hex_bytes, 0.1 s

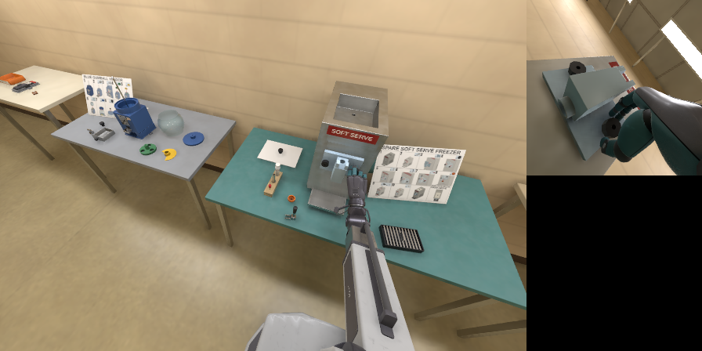R 413 691 632, 42 13 90, -33 -90 28, 39, tips 15 20 122, 24 75 123, 7 75 123, -8 32 78, -18 32 70. Base. Head 21 48. Camera 961, 0 75 66, 100 0 0

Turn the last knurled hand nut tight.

8008008007F98018349938028218008017EA8028007ED7FA800800800800800800800800800800800
